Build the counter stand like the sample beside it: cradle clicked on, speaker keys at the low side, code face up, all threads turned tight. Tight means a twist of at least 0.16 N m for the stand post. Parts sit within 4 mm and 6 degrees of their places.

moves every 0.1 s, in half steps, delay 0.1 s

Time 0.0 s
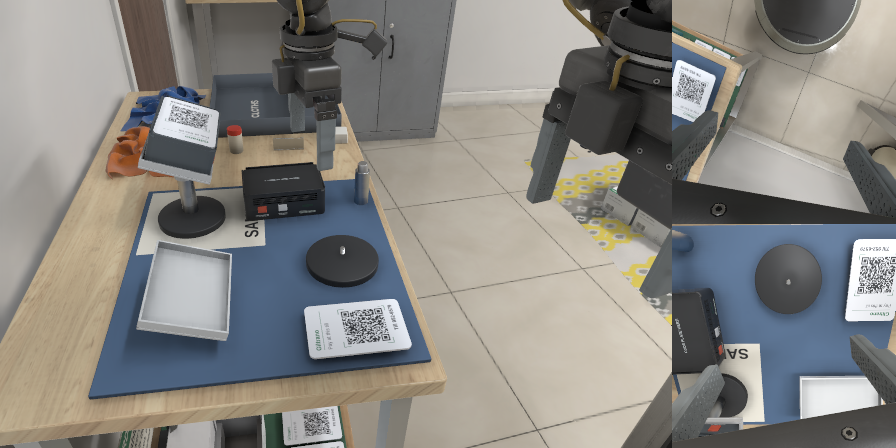C536 R493581404500600500535500406110e528481446 L551558324500600500535500406110e561472264

hold
B496500494
B485500479
R504498502 B472501460
B464502448
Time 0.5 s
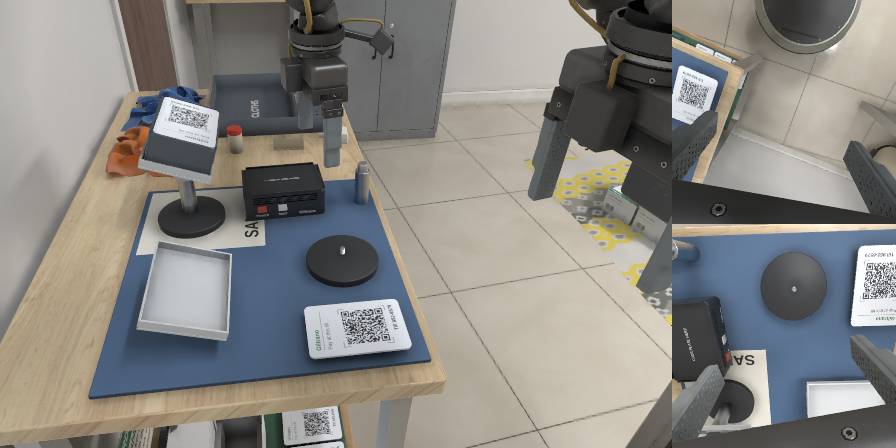C536 R498582409501600501532500405110e532481449 L553558327501600501532500405110e561472266

R513496511 B462502445
L507498505 B467501455
R497500495 B480501474
hold
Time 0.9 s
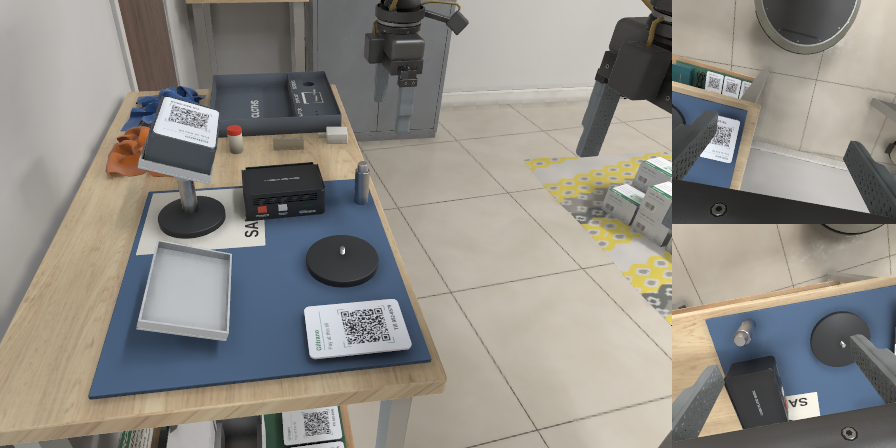C536 R526581433499600499518499402110e564481466 L569557344500600499518499402110e565472281

R483502487 L483504487
hold
hold
R510498506
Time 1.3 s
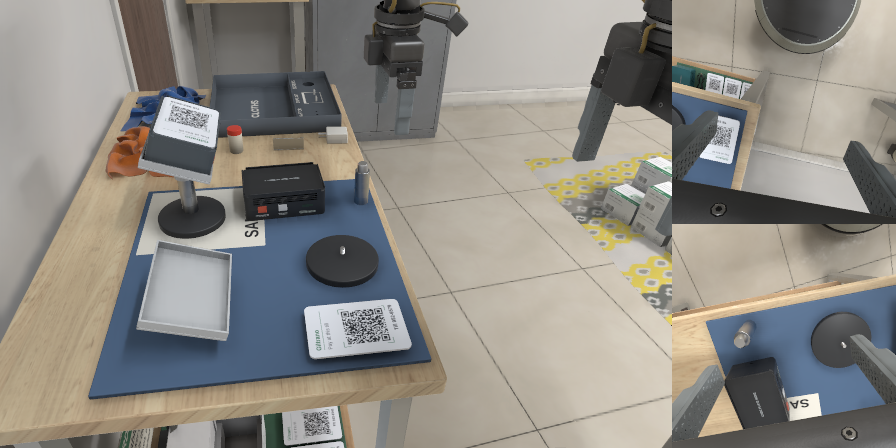C536 R524581432500600500518500402110e567481467 L566558342501600500518500402110e566472282

hold
hold
hold
hold
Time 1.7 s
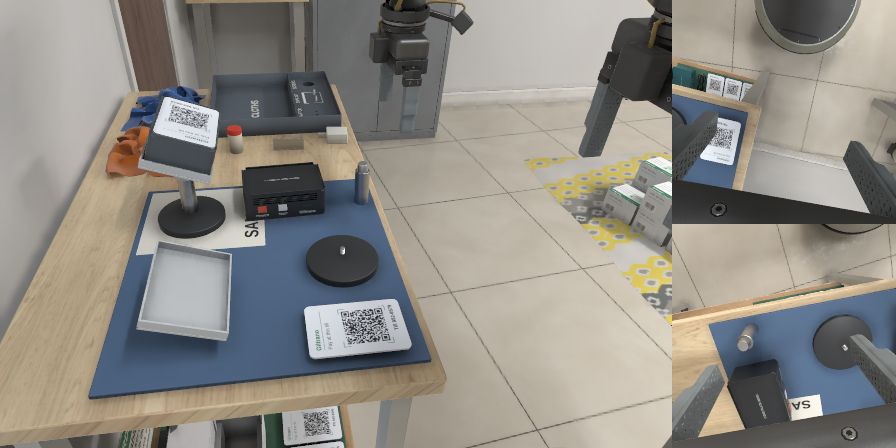C536 R526581432500600500518500402110e567481468 L568558343500600500518500402110e566472282

L503500501
L504498502
hold
R499498503 L499500498
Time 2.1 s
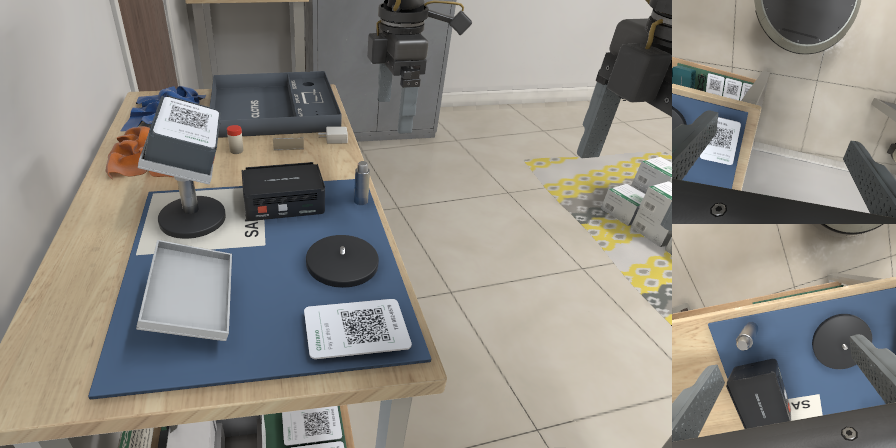C536 R526581433500600500518500402110e567481467 L568558343500600500518500402110e566472282

R499496507500498500500
R503494514499498503500
R506492519499498503500
R508492523499496503500e524496514
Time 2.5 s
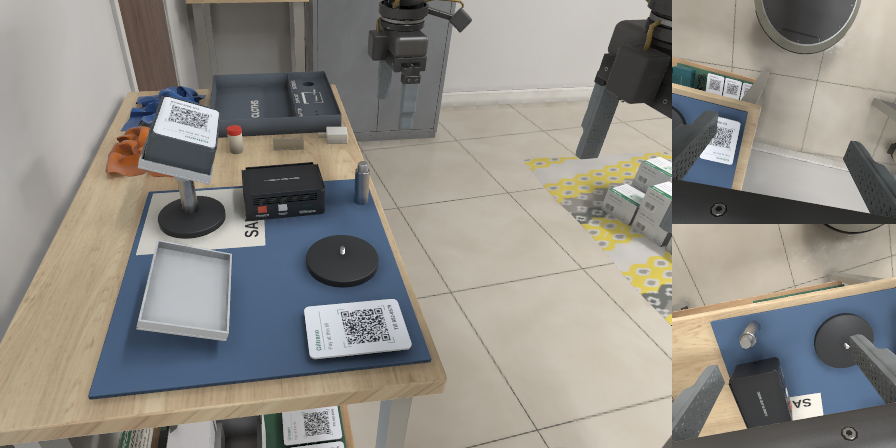C536 R526580434499600499519500402110e569481469 L567558343500600500518500402110e566472282

R508490526499494503500e527494515
R509490527498494504500e532498521
R511490531498494504500e537502525
R512490534498492504500e540504526
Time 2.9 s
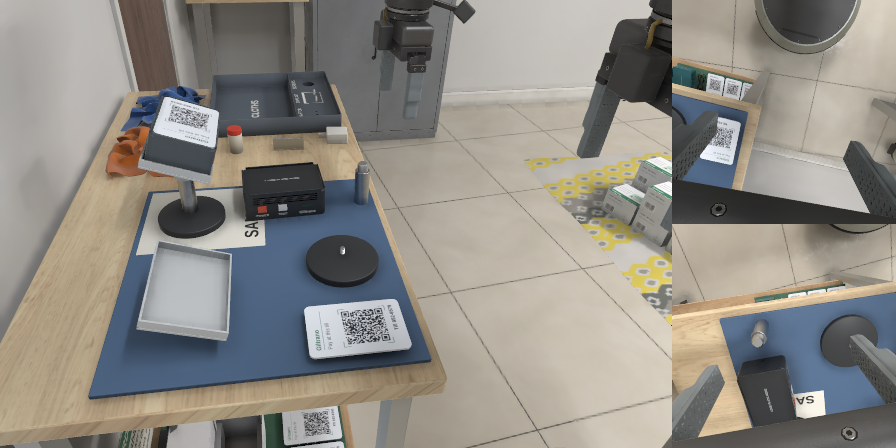C536 R527578440497600498522499403110e574481473 L567558343500600500518500402110e566472282

R515492535496490505500e544508528
R517494534495490503500e545512530
R520496532493488504500e548516532
R521498529493486504500e548520532
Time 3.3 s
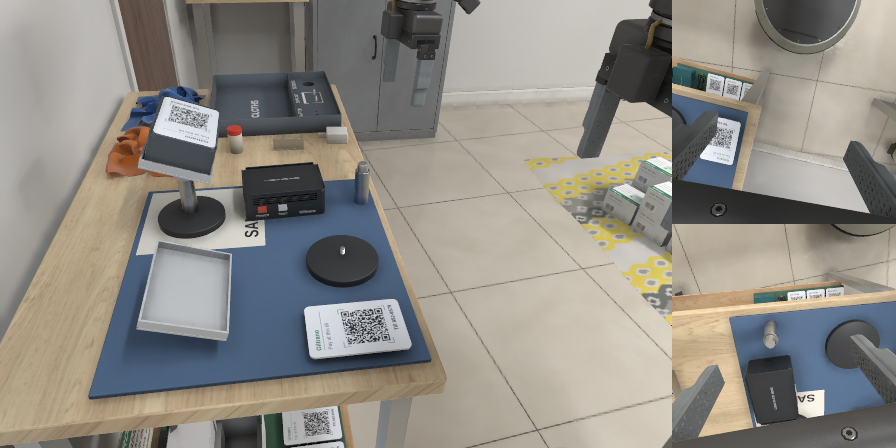C536 R530577447494600494529496404110e583482479 L567558343500600500518500402110e566472282

R522502527492484507500e548524532
R523508521492482507500
R523512517490480506500
R522516511488478507500
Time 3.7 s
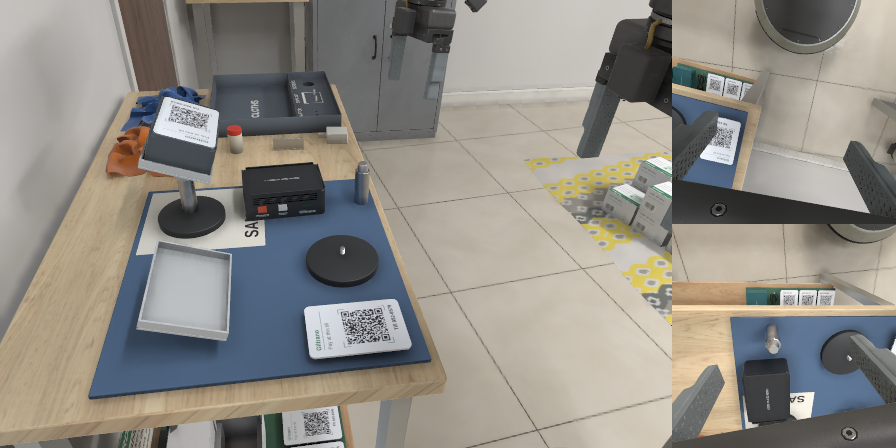C536 R535578452491599487541492409110e593487486 L567558343500600500518500402110e566472282

R520518503488476507500
R519520494486472508500e534552527
R517524486487468510500e526562526
R513526479485466511500e525568527
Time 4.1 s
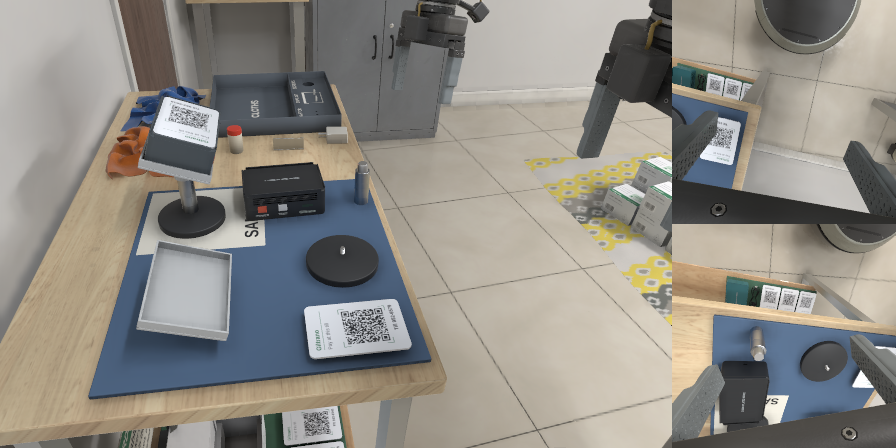C536 R539582452489596476557486419110e601497492 L567558343500600500518500402110e566472282

R508526470485464513500e514566520
R505526460485460513500e506570519
R501524453486456515500e497566515
R499522445485452518500e490564510
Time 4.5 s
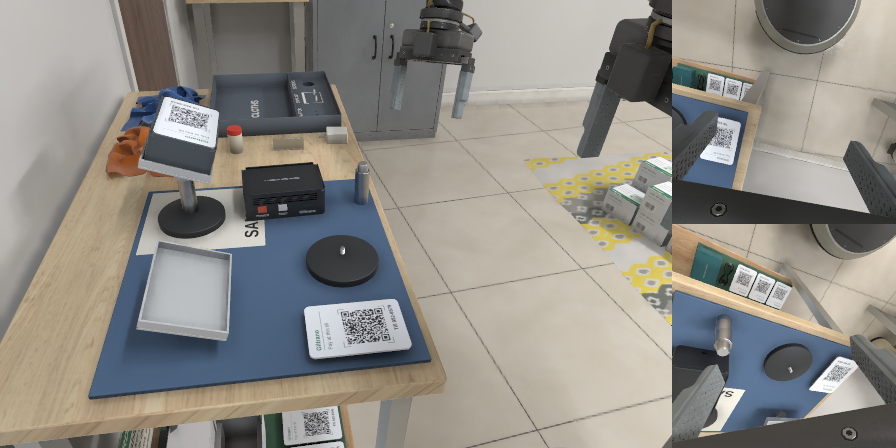C536 R541587446489592463578485439110e605511496 L567558343500600500518500402110e566472282

R496518440486450520500e480562505
R493514435488448520500e468556500
R492510433489446522500e460550498
R491506431489446522500e457546492
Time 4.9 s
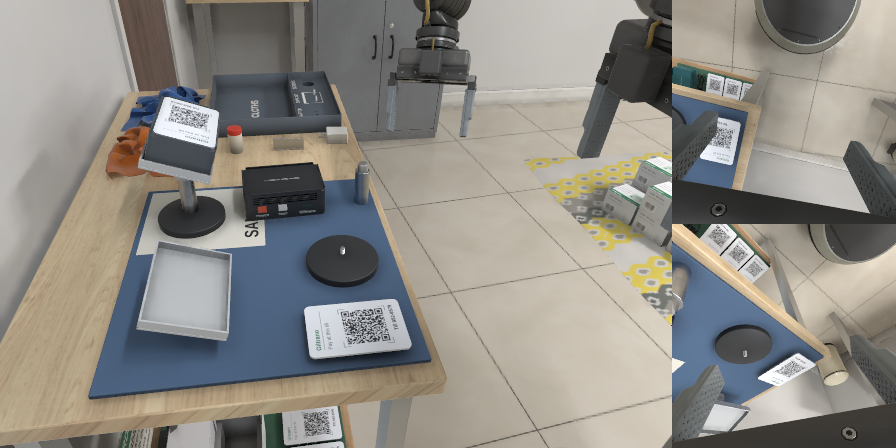C536 R540591433492587451596493472110e600523498 L567558343500600500518500402110e566472282

R488498431491444526500e451540491
R489498432494442526500e446534487
R489492435495440528500e442516482 Le500498500
R488490442498440529500e441504481
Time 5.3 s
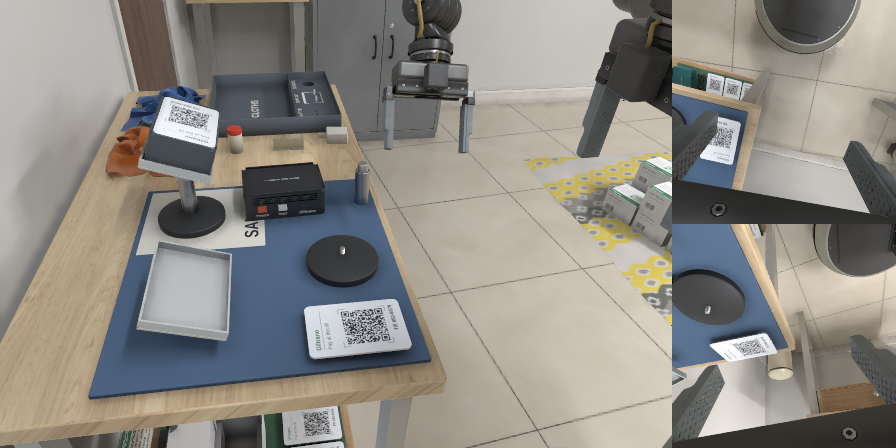C536 R538591420499583444599510512110e591532495 L567558343500600500518500402110e566472282

R489486449499438531500e440496479
R491484455503436530500e440488474
R491488468507440528500e446476473
R489488481509440532500e454472475
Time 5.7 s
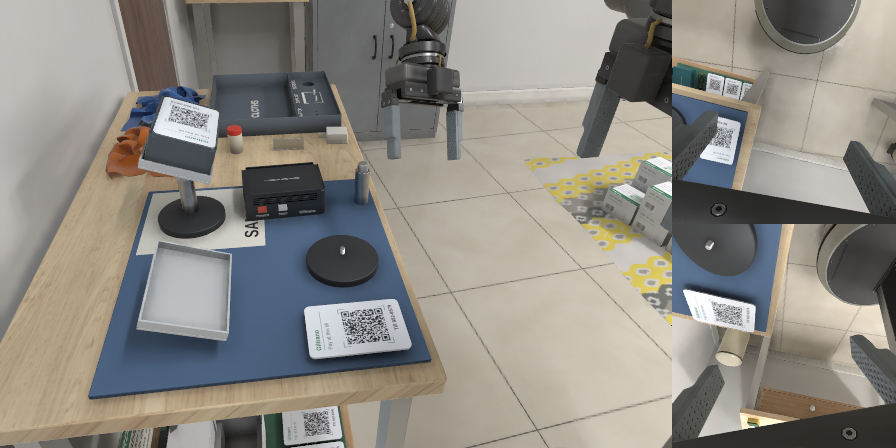C536 R536589410506584445581528552110e579531491 L567558343500600500518500402110e566471282

R488486491510442529500e459466480
R488486502513442527500e460460474
R486484508515442526500e464454477
R486484515515446526500e475454480
